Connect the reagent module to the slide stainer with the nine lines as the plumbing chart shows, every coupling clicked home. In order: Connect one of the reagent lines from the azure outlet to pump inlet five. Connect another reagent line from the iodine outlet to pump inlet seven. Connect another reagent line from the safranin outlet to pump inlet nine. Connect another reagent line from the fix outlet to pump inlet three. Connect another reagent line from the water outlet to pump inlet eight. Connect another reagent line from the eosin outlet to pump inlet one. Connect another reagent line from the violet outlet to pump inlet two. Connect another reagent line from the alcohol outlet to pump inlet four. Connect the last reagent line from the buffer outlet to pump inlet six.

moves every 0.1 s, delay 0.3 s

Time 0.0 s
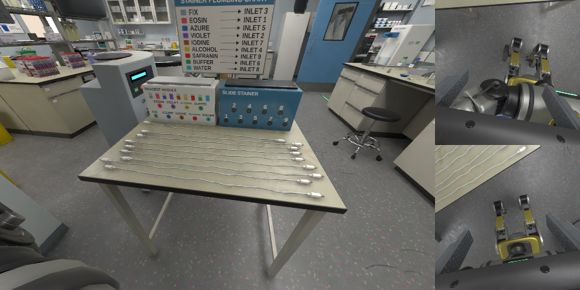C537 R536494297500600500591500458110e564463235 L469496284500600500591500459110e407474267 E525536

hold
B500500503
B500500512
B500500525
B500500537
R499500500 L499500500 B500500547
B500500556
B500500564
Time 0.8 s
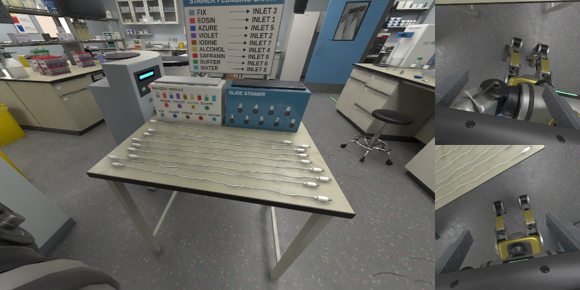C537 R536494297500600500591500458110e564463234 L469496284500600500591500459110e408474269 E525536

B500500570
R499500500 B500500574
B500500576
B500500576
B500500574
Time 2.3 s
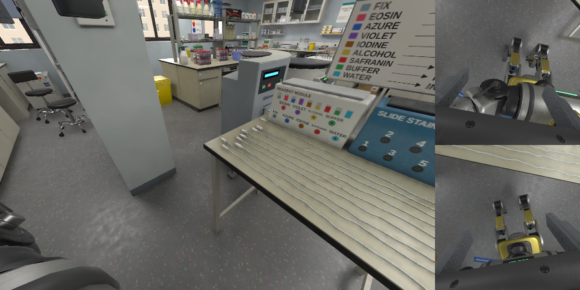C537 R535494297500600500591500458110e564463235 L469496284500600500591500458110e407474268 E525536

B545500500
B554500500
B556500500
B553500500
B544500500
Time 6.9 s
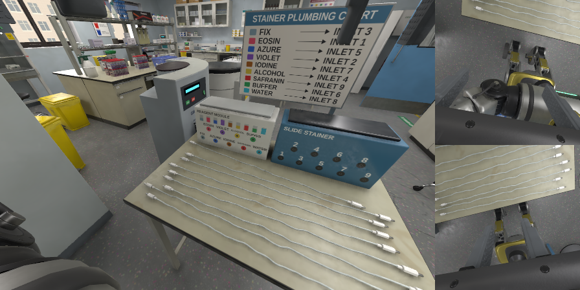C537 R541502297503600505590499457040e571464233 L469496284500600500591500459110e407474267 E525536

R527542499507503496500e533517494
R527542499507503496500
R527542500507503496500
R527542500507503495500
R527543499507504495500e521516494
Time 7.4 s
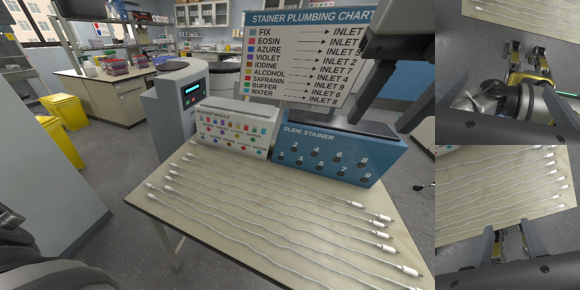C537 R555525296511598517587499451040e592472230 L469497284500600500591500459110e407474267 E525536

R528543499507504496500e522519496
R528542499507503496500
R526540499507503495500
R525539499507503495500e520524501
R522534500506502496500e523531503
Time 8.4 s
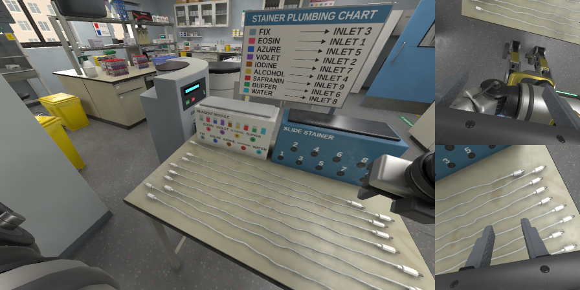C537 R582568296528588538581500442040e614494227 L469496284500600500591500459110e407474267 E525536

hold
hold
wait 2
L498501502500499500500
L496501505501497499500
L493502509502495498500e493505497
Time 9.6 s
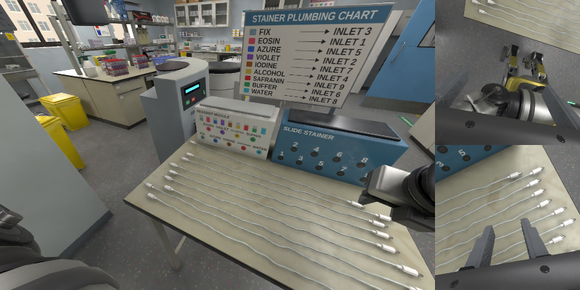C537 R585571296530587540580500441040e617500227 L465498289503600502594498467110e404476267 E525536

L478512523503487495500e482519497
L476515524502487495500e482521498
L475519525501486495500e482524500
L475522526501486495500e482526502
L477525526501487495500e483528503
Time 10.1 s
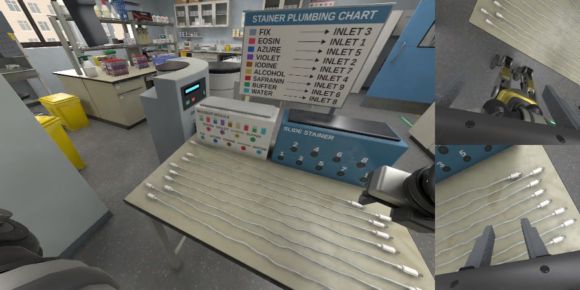C537 R585571296530587540580500441040e618500227 L455503300511599508599490488110e395484265 E525536

L479529526501488495500e484530505
L482533526500489496500e486531508
L486536526499491497500e489531511
L492538525499492497500e491533514
L498539524500494498500e494531516
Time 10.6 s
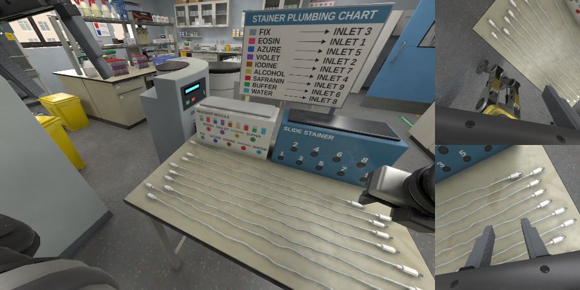C537 R585571296530586540580500441040e618500227 L442517314519597513597479512110e386500267 E525536

L504540522500496499500e497531519
L509540521e500529521
L515538520501499501500e503526523
L520536517502501502500e506524526
L525533515503503503500e509522527
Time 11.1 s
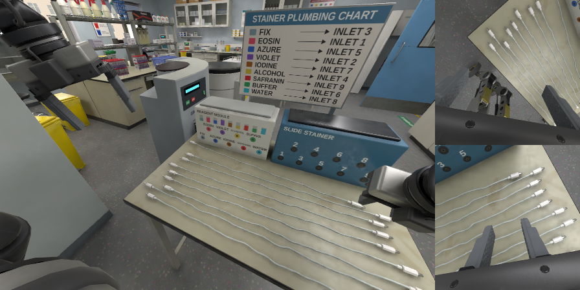C537 R585571296530586540580500441040e618500227 L440538328522597514594475524110e382517275 E525536

L528530514504504503500e512518527
L530528512505505503500e513515526
Re499498501 L531524509506506504500e515510525
L532520507507507504500e516506525
Re499499500 L534517507509508505500e519502526
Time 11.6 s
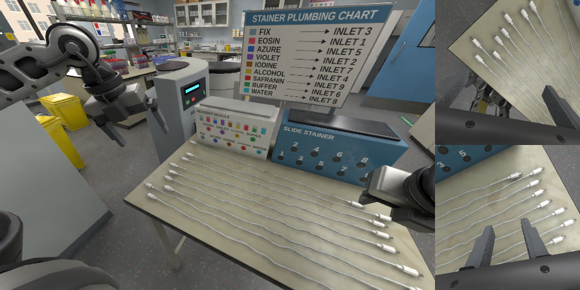C537 R585571296530586540580500441040e617500227 L453557337518597518596478519110e386530289 E525536

L532515505508509505500e518500524
Re501504499 L528512503508508505500e517498520
L526510501508508504500e517496519
Re500501500 L524507501509508504500e516494516
L521506500508507504500e515493514
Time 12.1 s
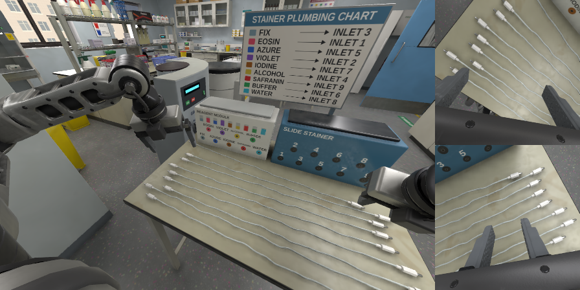C537 R585572296530586540580500441040e617499227 L470567340513595529599486502110e395533303 E525536

L518505500508507503500e514493511
L516504500507506503500e513492510
L513503499506506503500e511492508
L511502499505505502500e509492506
L508501500504504502500e507495505
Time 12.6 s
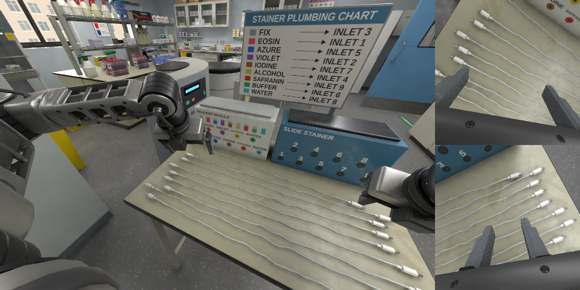C537 R585571296530587540580500441040e617500227 L482571341511590542599494487110e404530312 E525536

L506501500503503502500e505495504
L504501500503502501500
hold
hold
L500500500
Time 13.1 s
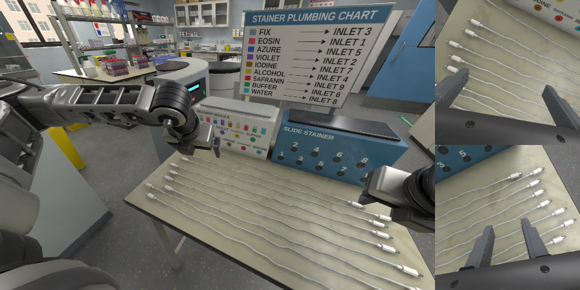C537 R585571296530586540580500441040e617500227 L487571341510587548598500479110e409526315 E525536

E488500
E462501
E432502
E414503
E417503
E441502
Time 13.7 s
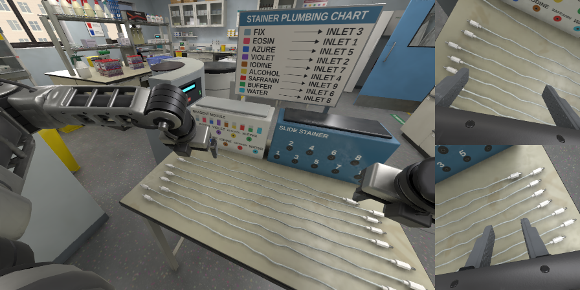C537 R581571300528586542583500445040e618500233 L481571340508587549599500483110e405526311 E522536

hold
hold
hold
hold
hold
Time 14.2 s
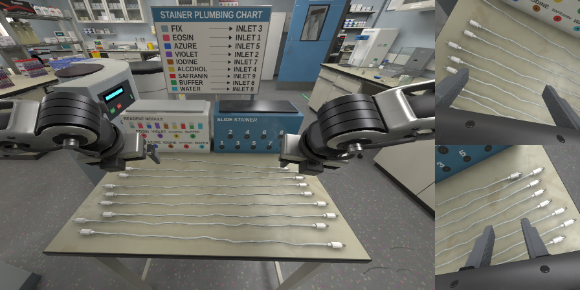C537 R550571325511586549598500479040e608500275 L443571325490587549598500520110e382526270 E501537

hold
R502504508500507500483 L495502504500498500490
R504507516499514500500 L489504509500495500500
R505509519499516500500 L484507514499492499500
R506509519500517500500 L480509517500490499500
R506510520500518500500 L476510520500488500500
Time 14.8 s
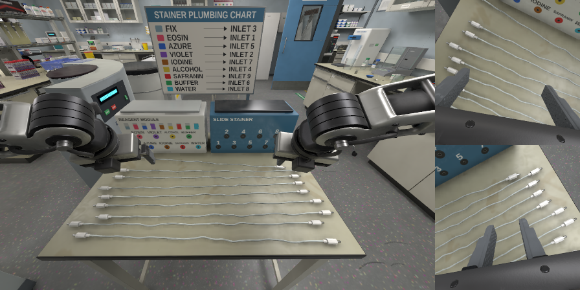C537 R549572328513587548596500473023e607500278 L440572326488586549597500524100e381526269 E500537

R505510520500518500500 L473511523500487501500
R505511520500518500500 L472512524500486500500
R506511519500518499500 L473512523500486500500
R506511518501517499500 L474513523500487500500
R505512518501517500500 L474513524501487500500
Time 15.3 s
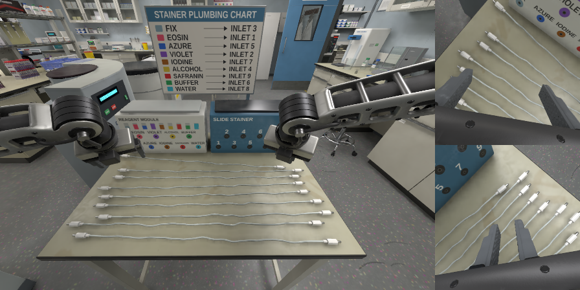C537 R552577339528587540582500443023e598501287 L427577336478587545590500544100e381528269 E500537

R506513518500518500500 L474514523501486500500
R506513518500518500500e482509513 L474515523500486501500
R506513517500518500500 L475517524500487501500
R506514517500517500500 L476518524500487500500
R506515516501517500500 L478518523501487500500
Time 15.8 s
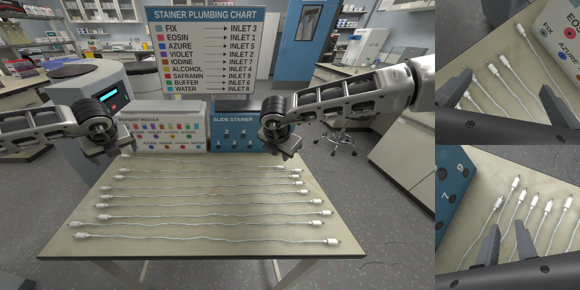C537 R556584349541587528558499419023e588506295 L413585349468587537575500566100e383531273 E500537

R506516515501518500500 L480519522501487500500
R506517513500518500500 L483519520500488500500
R506518513500517500500 L487518518500490500500
R507518511500517500500 L490517514501493500500
R506519509501516500500 L493515511501495500500
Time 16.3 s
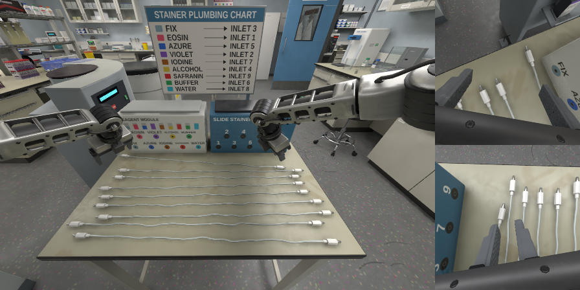C537 R559593357548587513527499404023e579514302 L400595361459587528556500583100e390535281 E500537

R505517507501511500500 L495512508500497500500
R505515504500506500500e495519503 L497508506
R503509502e501513500 L499504503
L500502501
hold
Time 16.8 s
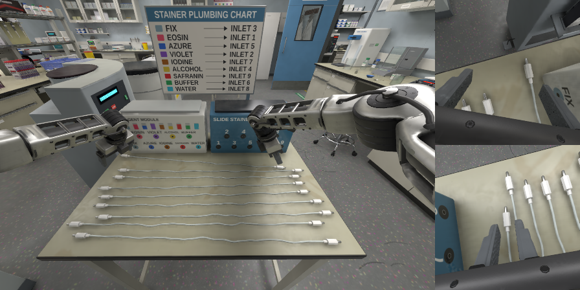C537 R562602362550587500500499400023e570526306 L395603368456587523547500588100e397539288 E500537

hold
R504504501501503500496 L499503506500493500478
R507509501501506500500 L497508511500487500500
R507514501500506500500 L497513510500486501500
R505514501500504500500 L496516507501488501500
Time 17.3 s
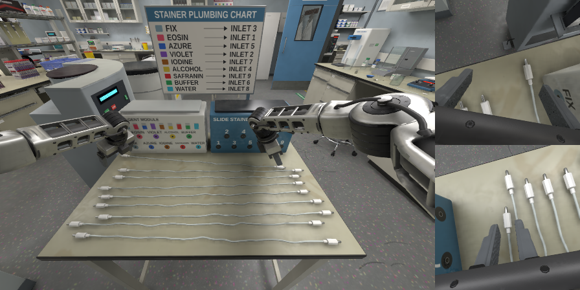C537 R563604363550587499499500400023e570529306 L395604369456587523546500589100e398540289 E500537

R503512500500502500500 L497515503501493500500
R501508500 L499512501
R500504502 L500507500
R500501504 L500502500500500500500
R500500505
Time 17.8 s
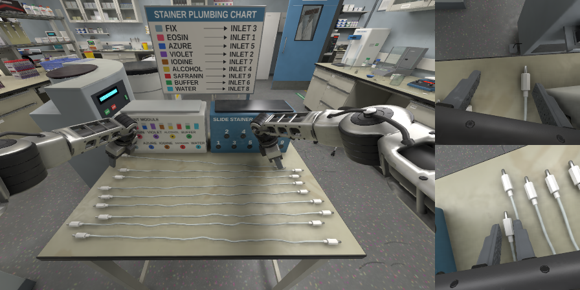C537 R566610363550587495491500400019e568535306 L393611373452587514527500596078e410545296 E500537

R500501504
R500503502
R500504501
R500503500
hold
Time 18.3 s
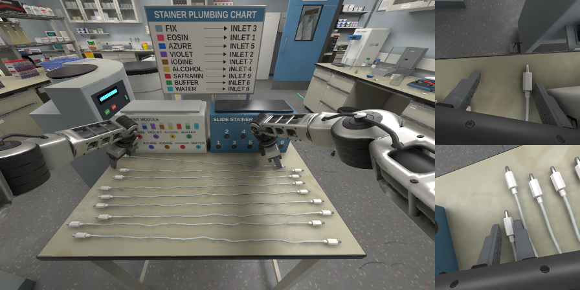C537 R566611365550587496491500400019e566537307 L394612373452587514527500596078e410546296 E500537

hold
R500500500500500500481 L500500500500500500460
L500500500500500500460
L500500500500500500460
L500500500500500500460
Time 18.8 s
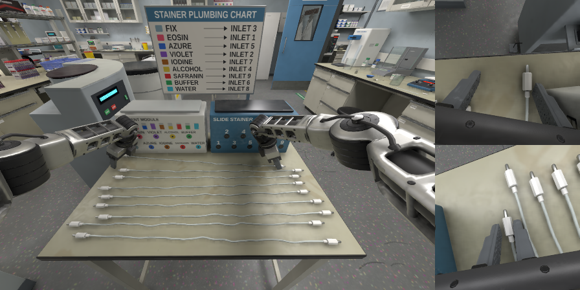C537 R566612365550587496491500400015e566538307 L394612373452587514527500596078e410545296 E500537

L500500500500500500462
hold
L499501500
hold
hold
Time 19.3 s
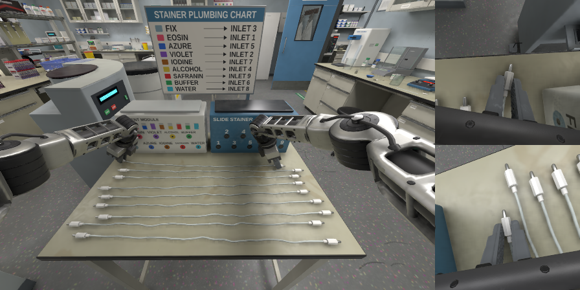C537 R565612365550587496491500400012e565538307 L394612373452587514527500596012e410545296 E500537

R499490497500498500500 L500495496
R498481494500495500500 L501488492500501500500
R498477493500490500500 L502481489500506500500
R497478492500485500500 L503478488500512500500
R495479492500483500500 L504477487500514500500
R494479493500482500500 L506478486500514500500
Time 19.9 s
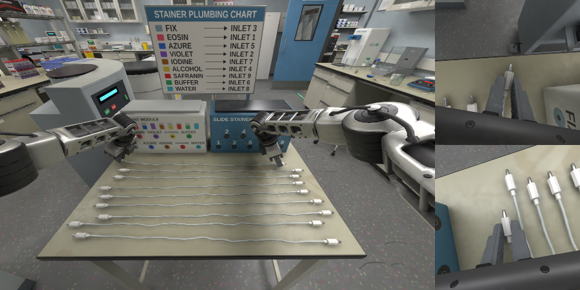C537 R565607363550587499497500400012e569533306 L394609370452587515529500596012e407544294 E500537

R493479493500482500500 L507479487499514500500e480485483
R492479493500482500500 L508479488499515500500
R490480494499482500500 L510479488500515500500
R488481495499483500500 L512480488500514500500
R486481496500483500500 L514481490500514500500
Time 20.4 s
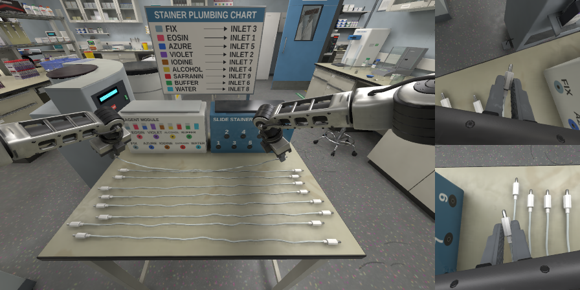C537 R562596359548587516530501405012e580521303 L397597363458586527553500585012e393537284 E500537

R485483497500482500500 L516483491499514500500
R482486499500482500500 L519485493499514500500
R480490502500482500500 L522488496500515500500
R479496505500482500500 L524494500500515500500
R479502508500482500500 L525500504500514499500
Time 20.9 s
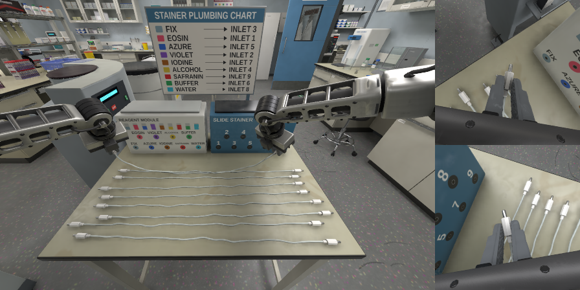C537 R554586357540587530560500420012e585512299 L405586358466586537574500567012e386532276 E500537

R481508511500482500500 L523506509500514499500
R484511513500482500500 L520511512500515500500
R487513514500482500500 L516514514500515500500
R489515514500482500500 L513516515500514500500
R492516515500482500500 L510518516500514500500
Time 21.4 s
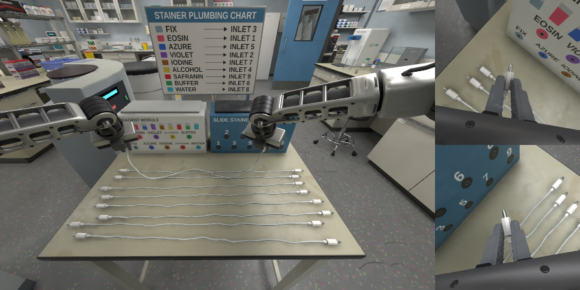C537 R544586361527586542584500445012e584512299 L417586360478587545590500544012e386531277 E500537

R494517515500482501500 L508519517500515500500
R495517515500482501500 L505520517500515500500
R496517515500483500500 L504519516501514500500
R497518515501483500500 L502518515501511500500
R498517514501484500500 L502516513500508499500
